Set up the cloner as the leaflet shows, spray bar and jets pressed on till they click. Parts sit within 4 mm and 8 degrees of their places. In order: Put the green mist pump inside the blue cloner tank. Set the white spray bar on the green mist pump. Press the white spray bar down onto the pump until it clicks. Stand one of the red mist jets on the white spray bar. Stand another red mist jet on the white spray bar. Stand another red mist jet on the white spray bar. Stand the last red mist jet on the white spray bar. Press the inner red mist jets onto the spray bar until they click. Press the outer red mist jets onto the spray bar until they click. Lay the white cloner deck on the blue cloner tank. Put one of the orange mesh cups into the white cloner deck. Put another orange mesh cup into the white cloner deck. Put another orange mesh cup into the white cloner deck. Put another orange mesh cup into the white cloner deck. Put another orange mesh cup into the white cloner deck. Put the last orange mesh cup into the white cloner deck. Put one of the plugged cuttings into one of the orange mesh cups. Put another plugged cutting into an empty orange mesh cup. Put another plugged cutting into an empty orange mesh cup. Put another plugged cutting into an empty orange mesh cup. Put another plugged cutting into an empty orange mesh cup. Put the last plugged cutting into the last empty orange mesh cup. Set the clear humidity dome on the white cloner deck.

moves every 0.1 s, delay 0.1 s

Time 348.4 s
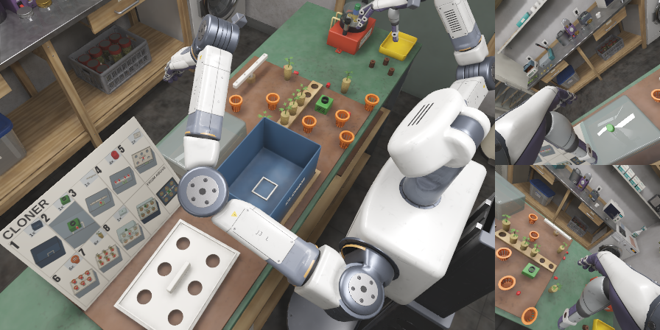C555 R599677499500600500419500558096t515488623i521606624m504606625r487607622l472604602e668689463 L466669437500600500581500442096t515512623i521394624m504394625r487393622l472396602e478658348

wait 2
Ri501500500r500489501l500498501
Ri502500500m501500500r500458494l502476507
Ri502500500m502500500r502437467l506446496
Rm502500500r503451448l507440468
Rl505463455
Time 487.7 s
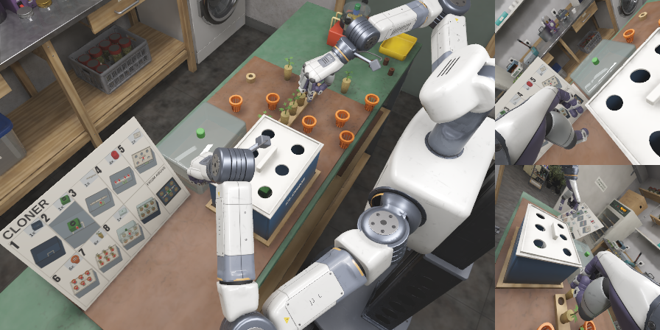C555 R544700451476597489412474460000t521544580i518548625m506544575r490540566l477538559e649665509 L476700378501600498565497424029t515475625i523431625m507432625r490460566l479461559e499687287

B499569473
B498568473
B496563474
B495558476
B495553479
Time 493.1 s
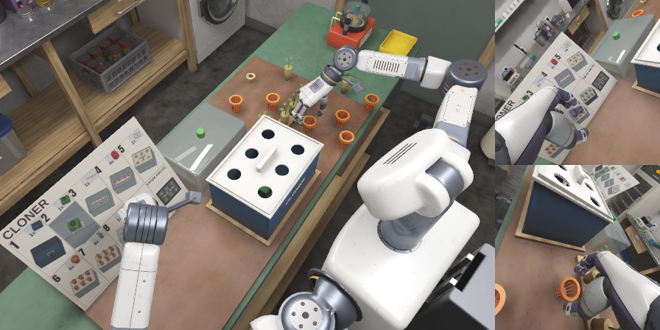C555 R552735465500600500409500458059t515510624i524584626m506584625r490540567l478539560e646679445 L445700351501600498552497414029t515475625i523431625m507432625r490460566l479461559e449687257

R500508500
hold
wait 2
Rt500505500i500496500m500495500
hold
Rt500505500i500495500m500495500
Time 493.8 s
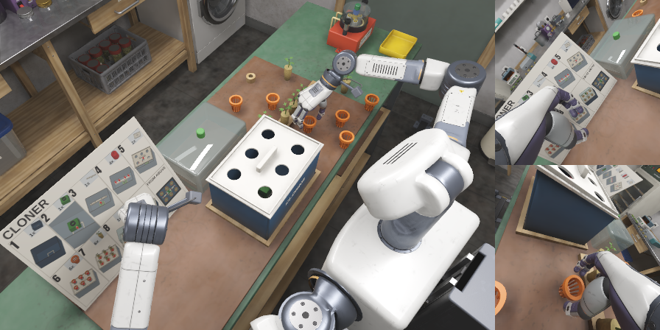C555 R552738465500600500409500458057t515511624i524583626m506583625r490540567l478539560e646680446 L445700351501600498552497414029t515475625i523431625m507432625r490460566l479461559e449687257

Rt500504500i500495500m500495500
Rt500504500i500495500m500495500
Rt500504500i500494500m500495500
Rt500499500i500494500m500499500
Rt500501500i500499500
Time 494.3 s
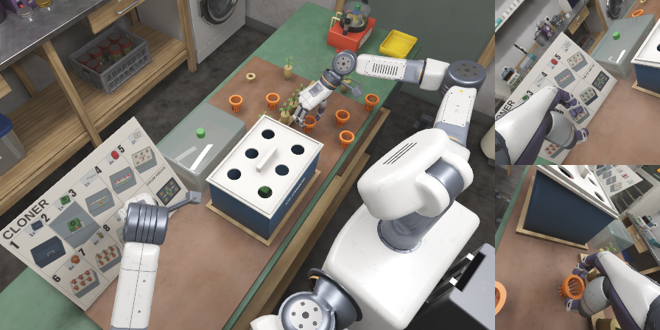C555 R552738465500600500409500458043t515517625i524575626m506575625r490540567l478539560e646680446 L445700351501600498552497414029t515475625i523431625m507432625r490460566l479461559e449687257

Rt500506499i500499499m500498499r500500498l501500498
Rt501511499i500498499m500496499r500500497l501500497
R500490500i500496499r500500497
R500473500i499495499m500495499r500500497l501500497
R500455500t500508499r500500497
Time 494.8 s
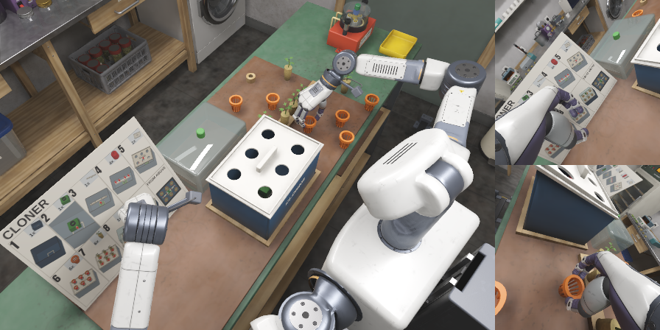C555 R552735465500600500409500458041t515518624i524575625m506575625r490540563l479539557e646679445 L445700351501600498552497414029t515475625i523431625m507432625r490460566l479461559e449687257

R500443500r500500497l501500498
R498439497500499500500r500500497l500500498e495483501
R493439493500498500500
R486445484500498499500r500501497l500500498
R477453473500498499500
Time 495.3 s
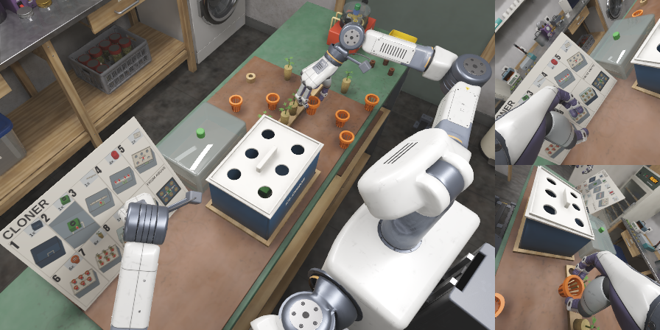C555 R551711464500600500410500457041t515518624i523574625m506574625r490540560l479539554e645674446 L445700351501600498552497414029t515475625i523431625m507432625r490460566l479461559e449687257

R469463464500497499500
R463471458500496500500r499501499l500501499e474480507
R461478455e469480507
R460482454499497500500e467480506
R460485454499497500500i500496500r500501499l500501499e464480505
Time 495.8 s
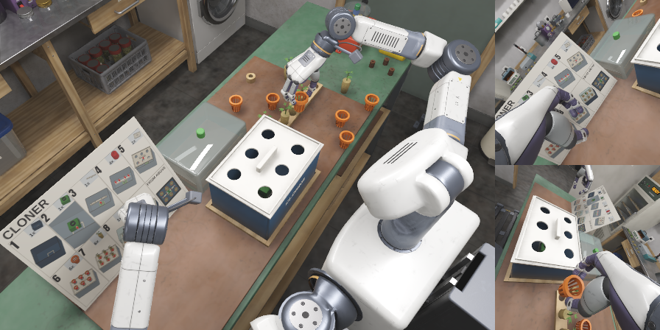C555 R534692445501600500412501453041t515518624i523574625m506574625r490541557l479540552e630663450 L445700351501600498552497414029t515475625i523431625m507432625r490460566l479461559e449687257

R459486453500497501500e462479503
R459487453500497501500e460479501
R460488453500497500500e458478498
R460488454500497500500e456477495
R460488454500497501500e455479493
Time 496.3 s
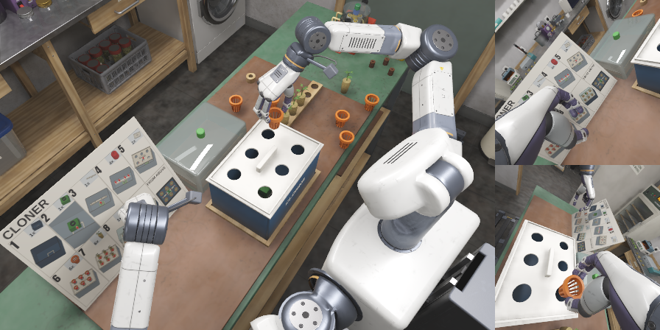C555 R516686425501600500414501449041t515518624i524574625m506574625r490542556l478541551e614654450 L445700351501600498552497414029t515475625i523431625m507432625r490460566l479461559e449687257

R459488453499497501500e453480490
R460488453499497500500e452481487
R462497456500497500500e454486486
R466512461e460493488
R476531472500498501500e471503494
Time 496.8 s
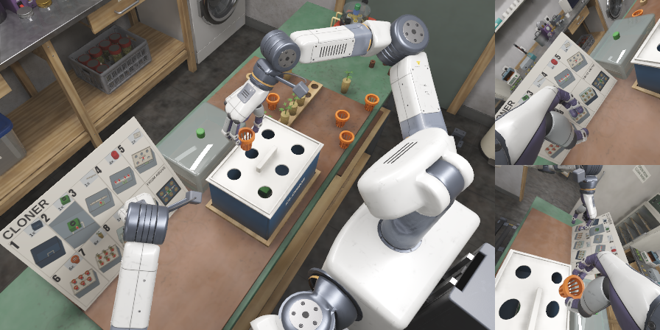C555 R495682400501600500417501444041t515518624i524574625m506574625r490542556l478541551e587644444 L445700351501600498552497414029t515475625i523431625m507432625r490460566l479461559e449686257

R488544486e484512501
R497541497e495514505
R501524501
hold
hold
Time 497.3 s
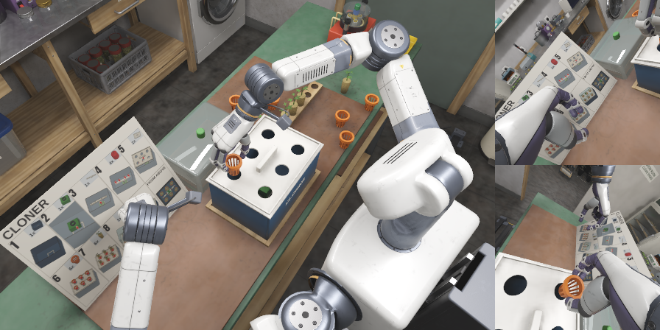C555 R490697395500600500418500443041t515518624i524574625m506574625r490542556l478541551e583648444 L445700351501600498552497414029t515475625i523431625m507432625r490460566l479461559e449687257

hold
R500508499
R500517499
R501524499
R500525500
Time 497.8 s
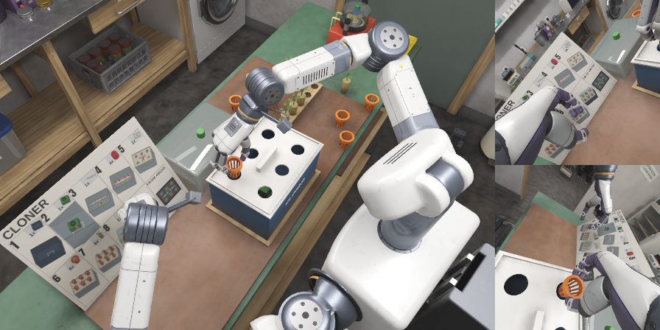C555 R490701394500600500418500443041t515518624i524574625m506574625r490542556l478541551e583650445 L445700351501600498552497414029t515475625i523431625m507432625r490460566l479461559e449687257

R500521500
R500516500
hold
R500503500
hold
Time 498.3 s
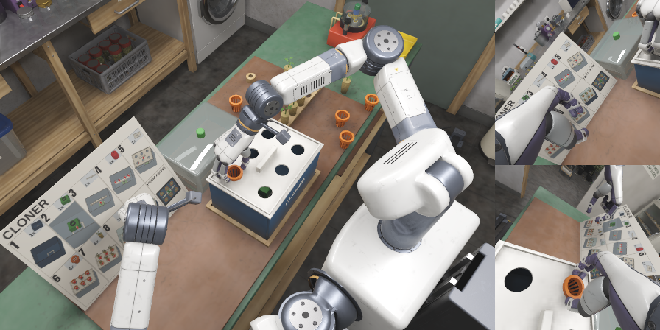C555 R491709395500600500418500443041t515518624i524574625m506574625r490542556l478541551e582653446 L445700351501600498552497414029t515475625i523431625m507432625r490460566l479461559e449687257

hold
Rt501504500i500498500m500498500
Rt501500500i500501500m500499500
Rt500498500i500502500m500502500
Rt500496500i500504500m500504500
Rt500492500i500509500m500509500r500499502l500499502
